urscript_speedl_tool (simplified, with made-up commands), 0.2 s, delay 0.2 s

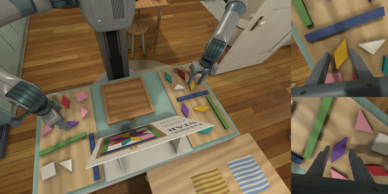R -353 648 223, 0 100 0, -69 0 72, 51. L 330 660 493, 0 100 0, -99 0 -11, 51. Base. Camera 701, 5 86 51, 100 -5 0

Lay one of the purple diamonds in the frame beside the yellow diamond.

right: speedl(in_tool([0.000, 0.000, 0.000, 0.00, 0.00, 0.00]), a=5)
right: rq_move(154)
left: speedl(in_tool([0.001, 0.002, 0.020, 0.00, 0.00, 0.00]), a=5)
left: rq_move(154)
set_base([0.000, 0.000, 0.00])
